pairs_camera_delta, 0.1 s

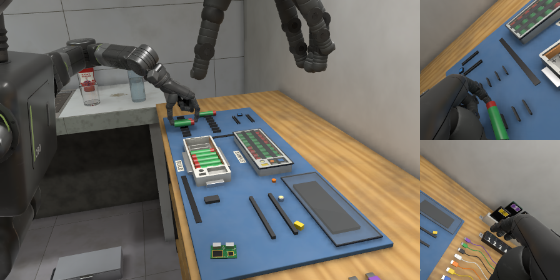R 47 -81 340, 5 91 41, 98 -13 17, 96, tips 15 -12 123, 21 106 124, 4 106 125, -13 107 122, -28 104 102. L -81 -65 1031, 5 91 41, -97 14 -18, 41, tips 15 -7 124, 15 -82 125, 6 -44 65, -10 -41 58, -21 -40 53. Base. Camera 407, -5 -91 -41

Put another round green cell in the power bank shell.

R: position x=+0 y=+0 z=+0 thumb thumb_x=+0 thumb_y=+0 thumb_z=+0 | L: position x=+13 y=+0 z=-46 rotation rx=+0.0 ry=+0.5 rz=+0.3 grip=-15 thumb thumb_x=+0 thumb_y=-12 thumb_z=+0 index index_x=+1 index_y=+12 index_z=-1 middle middle_x=+0 middle_y=+0 middle_z=-2 ring ring_x=+0 ring_y=+0 ring_z=+0 little little_x=+0 little_y=-1 little_z=-1 | base forward=+0 left=+0 turn_left=+0.0
